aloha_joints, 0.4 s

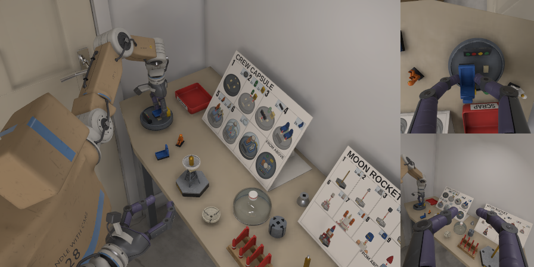R joints 79 26 -32 142 -62 -18 -159, 298 31 482, 28 96 -7, 94 -26 20, 32, tips 0 -25 146, 0 24 147. L joints 30 110 -88 70 -39 33 21, 46 750 65, -1 0 -100, -69 73 0, 21, tips 0 19 146, 0 -19 146. Torso joints 517. Base. Camera 562 -607 1362, -18 69 -70, 97 24 -2
[0.523, 1.919, -1.528, 1.225, -0.679, 0.582, 0.359, 0.17, 0.000, 0.019, 0.146, 0.000, -0.019, 0.146, 1.371, 0.459, -0.557, 2.477, -1.081, -0.310, -2.776, 0.25, 0.000, -0.025, 0.146, 0.000, 0.024, 0.147, 0.517, 0.000, 0.000, 0.000]

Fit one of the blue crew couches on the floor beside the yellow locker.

[0.542, 1.913, -1.555, 1.231, -0.658, 0.570, 0.370, 0.06, 0.000, 0.006, 0.141, 0.000, 0.001, 0.138, 1.371, 0.459, -0.557, 2.477, -1.081, -0.310, -2.776, 0.26, 0.000, -0.025, 0.146, 0.000, 0.024, 0.146, 0.517, 0.000, 0.000, 0.000]
